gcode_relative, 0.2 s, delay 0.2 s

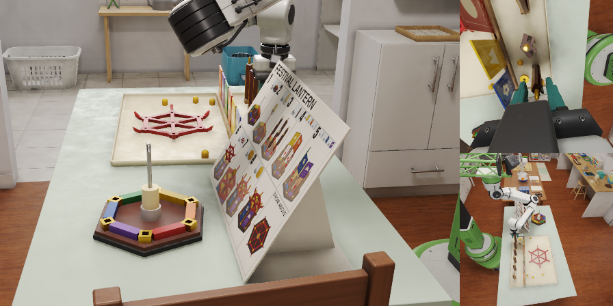R 456 -195 120, -1 0 -100, -100 2 1, 39. Base. Camera 767 1096 557, -15 -91 -39, -99 15 2

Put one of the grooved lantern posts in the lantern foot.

G91 G1 X-0.1 Y0.1 Z0.0 A-0.4 B-0.3 C0.0 S0.0
